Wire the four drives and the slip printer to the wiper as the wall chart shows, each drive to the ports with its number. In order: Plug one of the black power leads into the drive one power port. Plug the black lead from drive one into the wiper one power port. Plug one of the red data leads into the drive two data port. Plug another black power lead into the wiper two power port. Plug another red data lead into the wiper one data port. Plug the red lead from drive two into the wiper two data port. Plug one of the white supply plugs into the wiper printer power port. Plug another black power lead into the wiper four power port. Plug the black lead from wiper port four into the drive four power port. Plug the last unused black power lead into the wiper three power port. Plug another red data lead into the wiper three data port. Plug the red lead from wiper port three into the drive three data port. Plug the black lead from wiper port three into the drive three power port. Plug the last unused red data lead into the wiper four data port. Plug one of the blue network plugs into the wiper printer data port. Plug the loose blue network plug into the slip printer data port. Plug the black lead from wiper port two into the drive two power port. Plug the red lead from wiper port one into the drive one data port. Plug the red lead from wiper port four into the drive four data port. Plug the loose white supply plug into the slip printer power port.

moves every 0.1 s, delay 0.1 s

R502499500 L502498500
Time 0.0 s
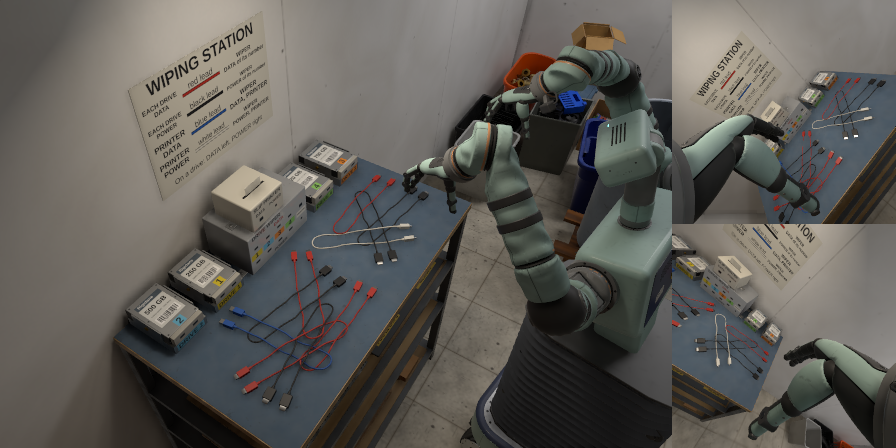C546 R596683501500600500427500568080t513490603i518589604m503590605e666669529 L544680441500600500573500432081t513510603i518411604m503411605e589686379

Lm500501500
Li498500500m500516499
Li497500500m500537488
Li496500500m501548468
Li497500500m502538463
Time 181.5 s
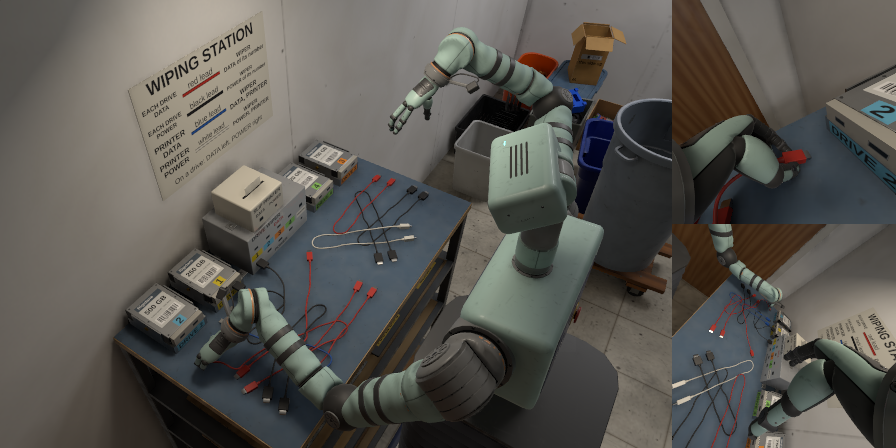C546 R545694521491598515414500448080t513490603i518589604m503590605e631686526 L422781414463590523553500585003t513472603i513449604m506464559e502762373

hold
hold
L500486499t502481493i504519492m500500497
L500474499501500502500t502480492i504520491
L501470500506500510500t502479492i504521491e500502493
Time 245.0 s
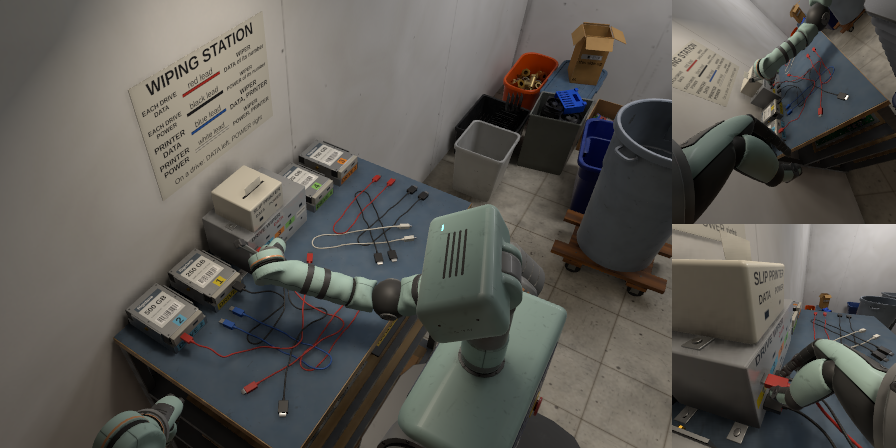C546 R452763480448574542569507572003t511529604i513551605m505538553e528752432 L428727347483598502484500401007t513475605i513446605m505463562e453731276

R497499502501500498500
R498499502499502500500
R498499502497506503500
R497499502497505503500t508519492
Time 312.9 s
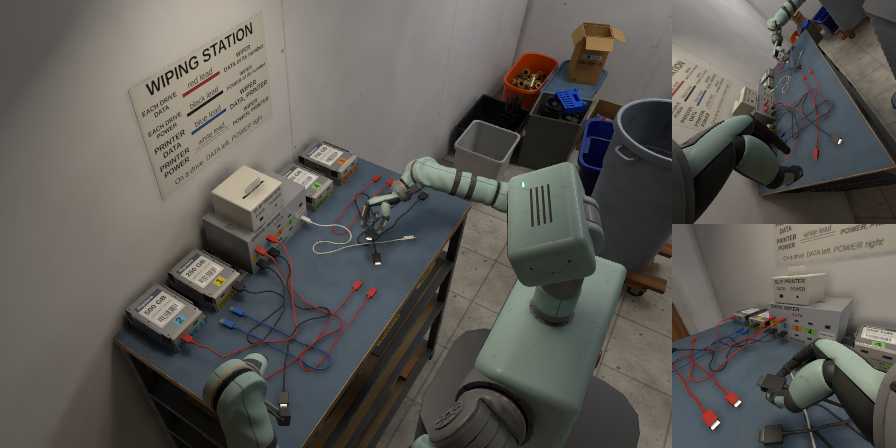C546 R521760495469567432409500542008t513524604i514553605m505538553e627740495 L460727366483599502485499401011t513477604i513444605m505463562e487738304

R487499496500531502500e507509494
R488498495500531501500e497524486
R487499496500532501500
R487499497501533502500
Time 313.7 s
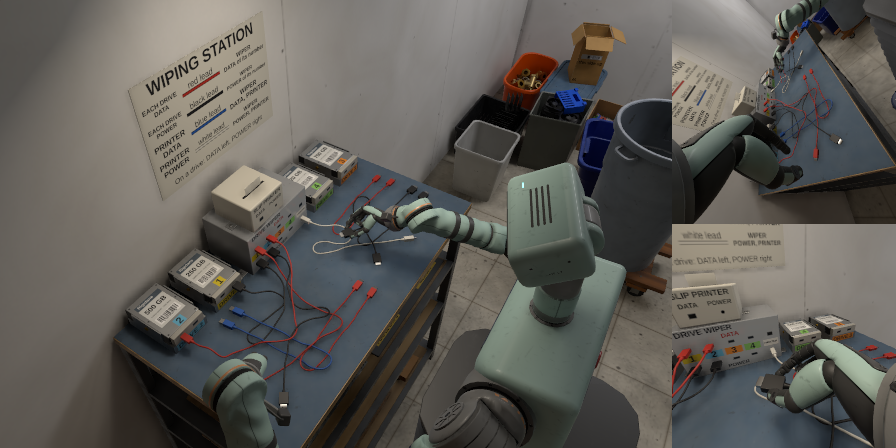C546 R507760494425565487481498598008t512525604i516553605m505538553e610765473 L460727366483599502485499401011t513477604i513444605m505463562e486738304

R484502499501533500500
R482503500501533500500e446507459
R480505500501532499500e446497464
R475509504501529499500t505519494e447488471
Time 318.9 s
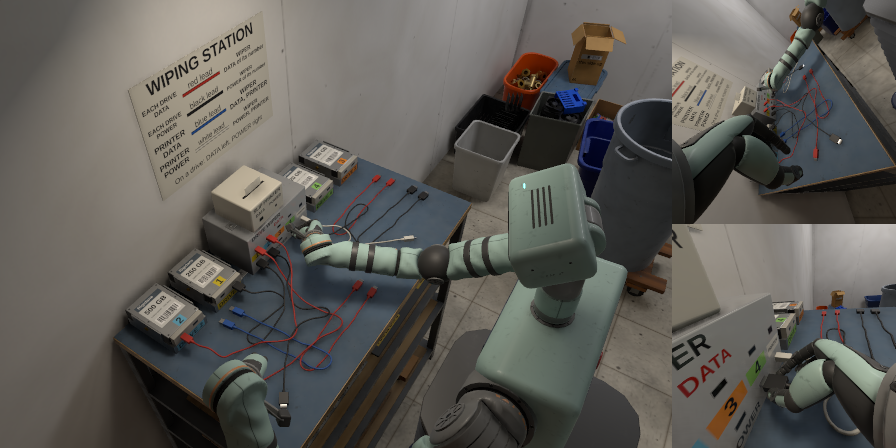C546 R473775509436562545560504580008t513526604i515554605m505538553e559749456 L460727366483599502485500401011t513477604i513444605m505463562e486738304

hold
R498499501499499501500
R498499502498499502500
R498499502497501502500
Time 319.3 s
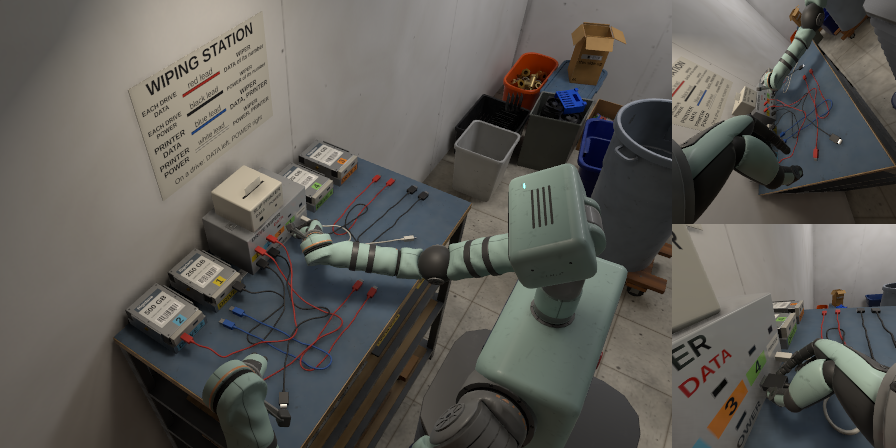C546 R472775509435562544560505580008t514525604i515554605m505538553e559749456 L460727366483599502485500401011t513477604i513444605m505463562e486738304

R498499501497502502500
R498499502501499500500
R498499502505495497500
R498499502502498499500
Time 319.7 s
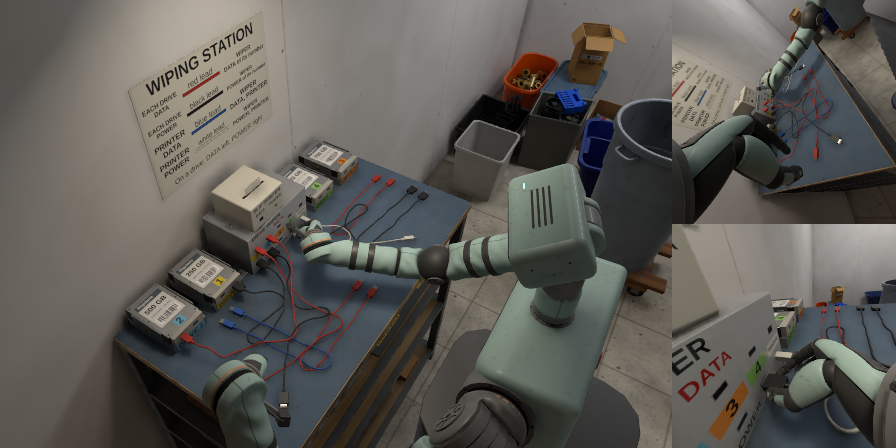C546 R472775509435562544559504581008t514525604i515554605m505538553e559749456 L460727366483599502485500401011t513477604i513444605m505463562e486738304

R498499502497502502500
R498499501497502502500
hold
hold
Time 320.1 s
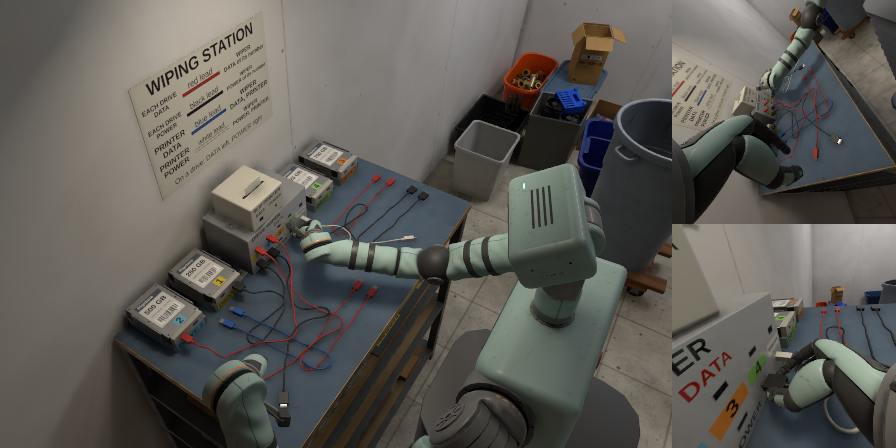C546 R472775509435562544560507579008t514525604i515554605m505538553e558749455 L460727366483599502485500401011t513477604i513444605m505463562e486738304

hold
Rt505514496i501484495
R499499501t502505499i500495499
R499499501501499501500t500499500i500501500
R500500501503498501500t500499500i500501500e503501505
R503500499504498501500t500498500i500501500
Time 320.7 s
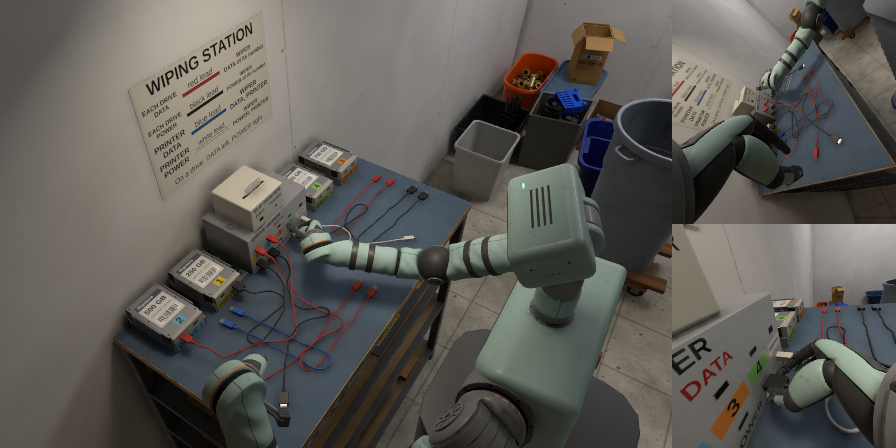C546 R472776509434561545559505580010t514524604i515556605m505538553e559749456 L460727366483599502485500401011t513477604i513444605m505463562e486738304

R508499496503498501500t500497500i500501500
R510499495503498501500t500494500i500504500m500500502
R510499495503498501500t499494500i499506500m500499505
R509499495503498501500i498505500m500498506
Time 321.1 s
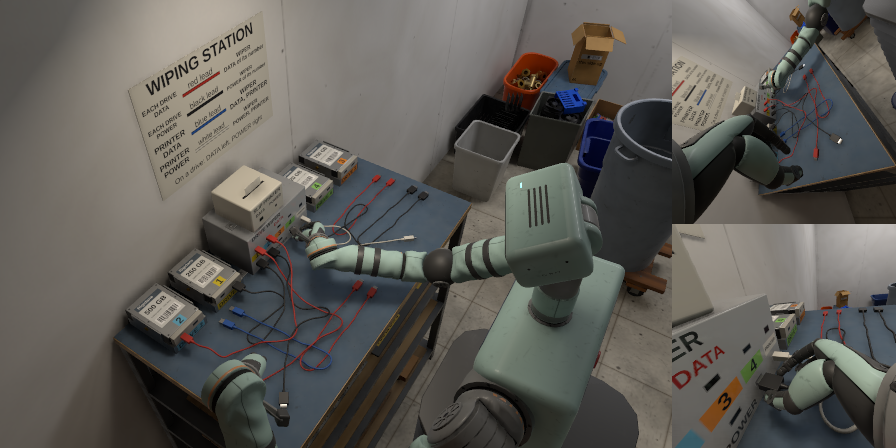C546 R475776507432557545556502583018t514518604i515561605m505537556e564754456 L460727366483599502485500401011t513477604i513444605m505463562e487738304

R508499496503499501500i498502500m500499506
R506499498m500500505
hold
hold
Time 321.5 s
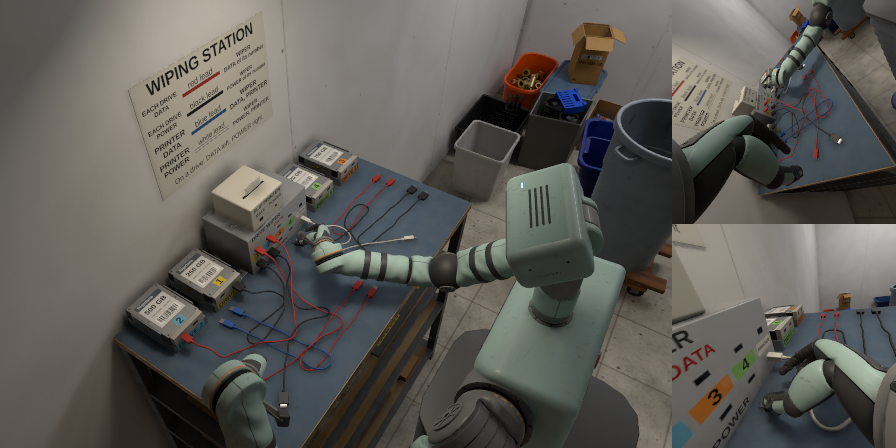C546 R477776506431556546556500583019t513517604i513562605m505536561e567756456 L460727366483599502485500401011t513477604i513444605m505463562e486738304

R501499501t500502501i500497500m500500501
Rt500508501i500491500
R501498501t499512500i500488500
R501498502t500503500i500496500
Rt500508498i501492498m500500499
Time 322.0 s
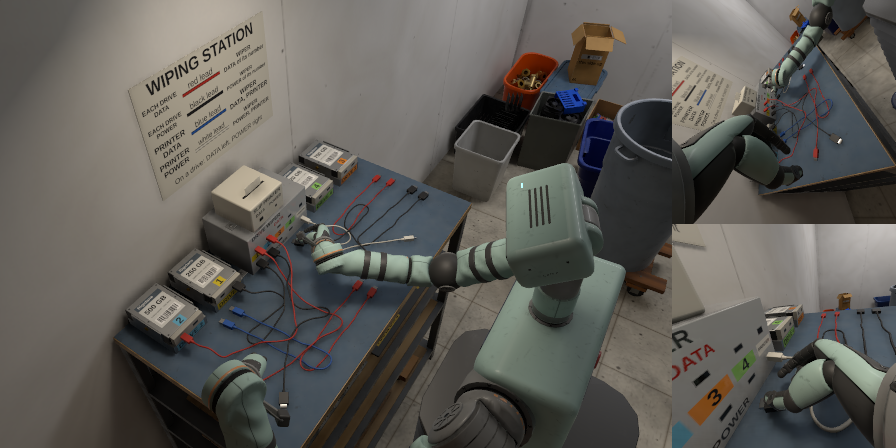C546 R476776507431556546556500583006t513525605i513552606m506536562e567756456 L460727366483599502485500401011t513477604i513444605m505463562e487738304

R501499501t500504500i500497500m500500501
R501498501t500504499i500495499m500501500
R501498502t501508497i501491497m500500498
R500499502500501500500t500499500i500501500m499500500
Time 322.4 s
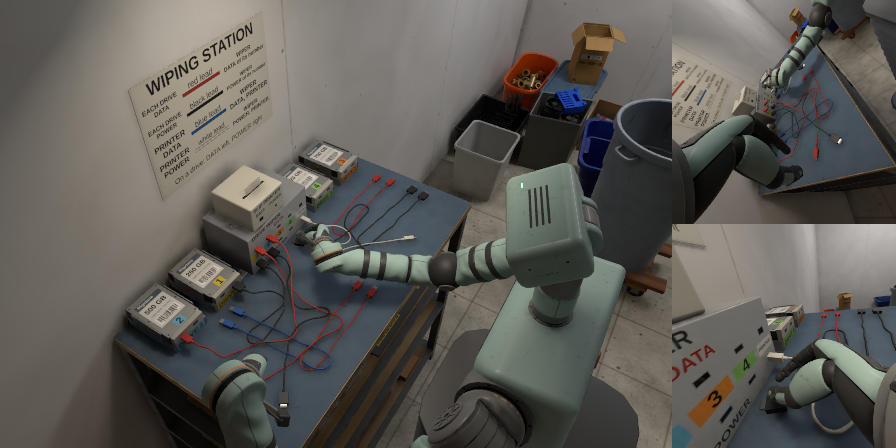C546 R476776507431556546556500583001t513529604i513549605m506537562e566756456 L460727366483599502485500401011t513477604i513444605m505463562e487738304

R498499501500503500500t500504499i500497499
R497498501500503500500t500507498i501494498m500500498
R497499502500503500500t500497501i500503501m500500501
R497499503500503500500t500502500i500499500m501500500e488491493
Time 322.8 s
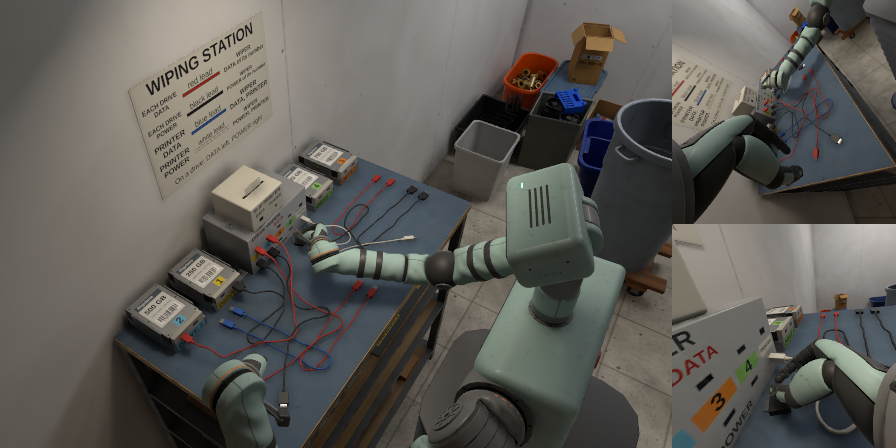C546 R475776508433556549559500581000t513534602i514543603m505536561e563753455 L460727366483599502485500401011t513477604i513444605m505463562e487738304

R497499502500503500500t500496502i499505502m500500502e488492490
R497498502500503500500t500502500i500498500e489492492
R499498502t499497501i499504501e491493494
R500498500t500498501e495496497
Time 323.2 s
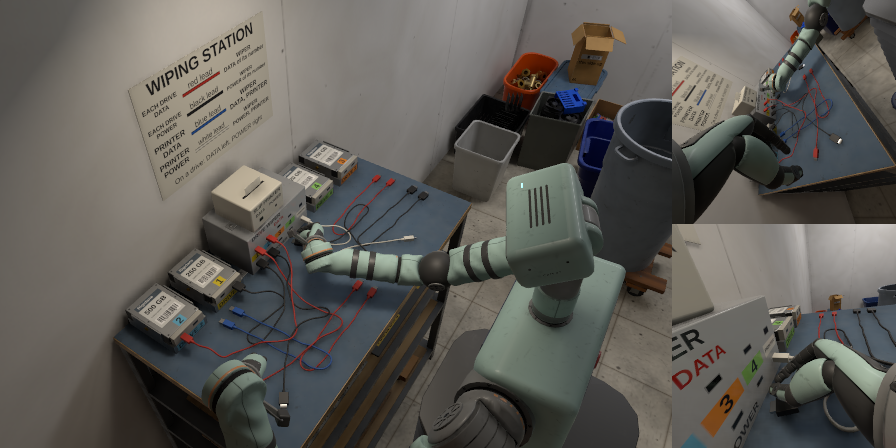C546 R473776509436556552563500578000t513532604i514546605m505536562e558750452 L460727366483599502485500401011t513477604i513444605m505463562e486738304

hold
R502499501
hold
Rt500497500i500503500
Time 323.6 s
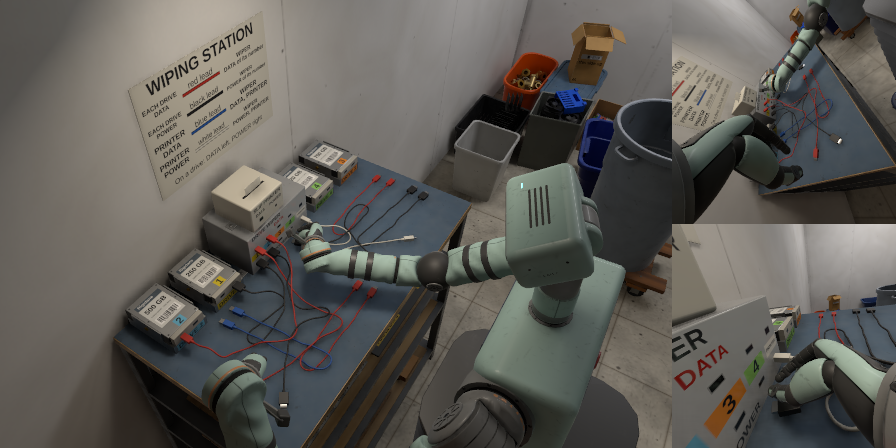C546 R473776509436556552563500578001t513529605i513549605m505537562e558750452 L460727366483599502485500401011t513477604i513444605m505463562e487738304

Rt500492500i500508500
Rt500487499i500513500
hold
Rt500493500
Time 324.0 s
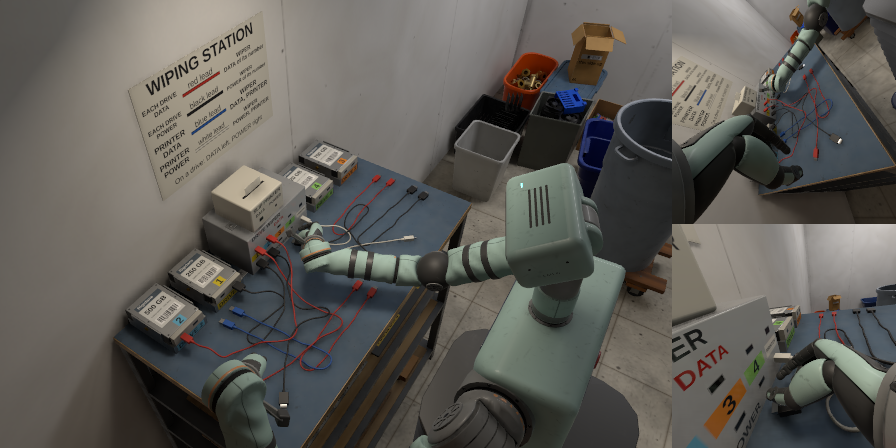C546 R473776509436556552563500578013t513521605i513558605m505537562e558750452 L460727366483599502485500401011t513477604i513444605m505463562e487738304

hold
hold
R502498500500499500500
R502498500500497500500
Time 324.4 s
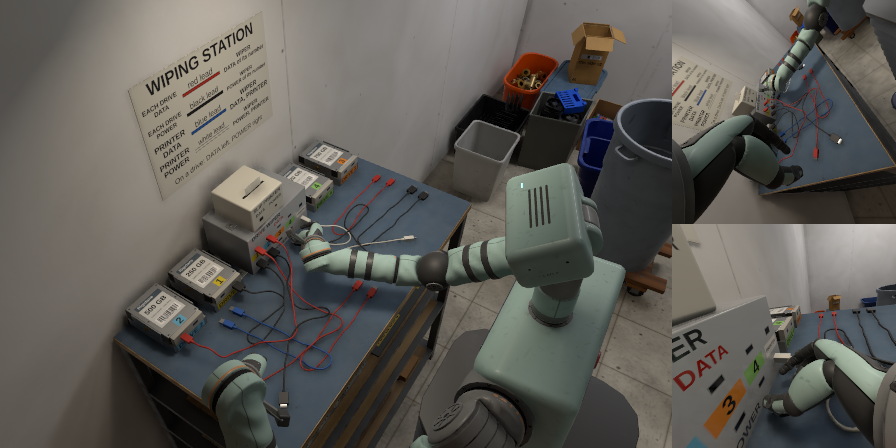C546 R473776509435556552562500578020t513516605i513562605m505536562e559750452 L460727366483599502485500401011t513477604i513444605m505463562e487738304

R504498499500497500500
R507498497500497500500
R508499496500497500500
R507498496500497500500
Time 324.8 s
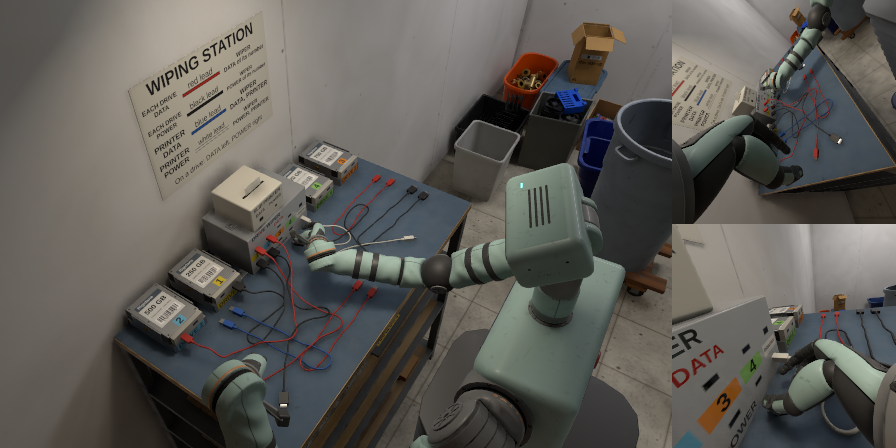C546 R475776508433557548558500581020t513516605i513562605m505536562e563754452 L460727366483599502485500401011t513477604i513444605m505463562e487738304

R507498496500497500500
R507499497500498500500
R505499498
hold
